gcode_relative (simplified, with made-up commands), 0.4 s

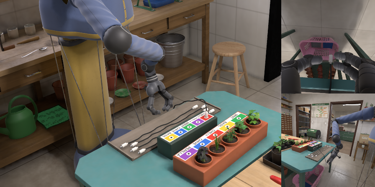R 539 -201 730, 35 -12 -93, 30 95 -1, 30, tips 0 -27 158, 15 25 160, -15 25 160. Base. Camera 1500 -1843 1878, -49 73 -47, 85 52 -7

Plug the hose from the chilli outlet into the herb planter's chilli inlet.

G91 G1 X2.8 Y-0.8 Z-28.7 A0.0 B0.0 C0.0 S29.4
